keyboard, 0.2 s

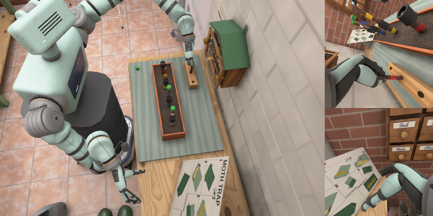R -91 812 103, 74 66 -9, -14 2 -99, 81, tips 13 -10 103, 18 89 104, 3 90 105. L 133 917 708, 34 94 -5, 6 3 100, 4, tips 13 -31 104, 20 -46 105, 5 -49 106. Base. Camera 1857, -2 90 44, 100 2 0

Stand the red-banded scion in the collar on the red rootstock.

L> a3 r40 s1 x4
